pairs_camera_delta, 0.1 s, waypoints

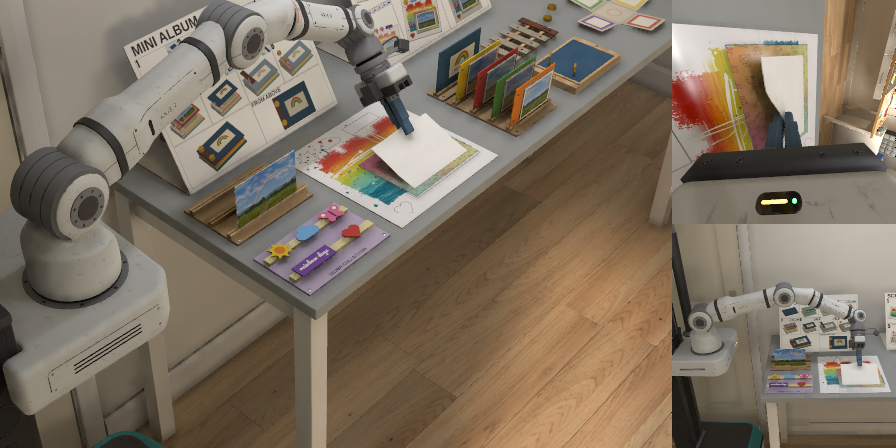R 137 -188 2142, 47 87 16, 57 -16 -80, 3. Base. Camera 1286, 1 -77 -64

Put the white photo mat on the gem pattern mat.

position x=-2 y=+9 z=+10 rotation rx=+0.1 ry=+0.0 rz=+0.0 grip=+40
